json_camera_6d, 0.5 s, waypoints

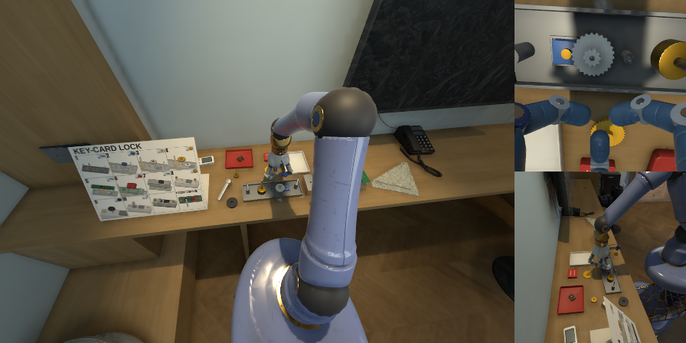R 84 12 815, 1 62 79, -94 -27 22, 20, tips 0 -18 133, 16 8 132, -16 9 132. Camera 701, 0 -63 -78
{"arm": {"position": [0.084, 0.012, 0.815], "rotation": [-0.342, 0.739, -0.580, -0.940, -0.266, 0.215], "gripper": 0.020, "thumb": [0.000, -0.018, 0.133], "index": [0.016, 0.008, 0.132], "middle": [-0.016, 0.009, 0.132]}}

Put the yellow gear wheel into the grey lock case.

{"arm": {"position": [0.060, -0.018, 0.883], "rotation": [-0.281, 0.756, -0.592, -0.959, -0.212, 0.186], "gripper": 0.021, "thumb": [0.000, -0.018, 0.133], "index": [0.016, 0.009, 0.132], "middle": [-0.016, 0.009, 0.132]}}
